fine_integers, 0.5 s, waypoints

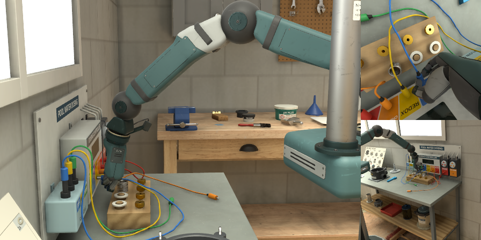R 423 592 96, 71 34 -62, -67 4 -74, 3, tips 19 34 107, 18 59 107, 7 45 62. Base. Camera -766 607 463, 97 -19 -17, -19 -98 0
42318,59205,9634,-17041,15134,-4253,301,1921,3423,10664,1823,5921,10738,660,4527,6227,0,0,0

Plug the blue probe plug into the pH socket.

42233,59464,8896,-17416,14640,-4160,24,1979,3958,10446,1909,5329,10453,663,4448,6277,11,0,5
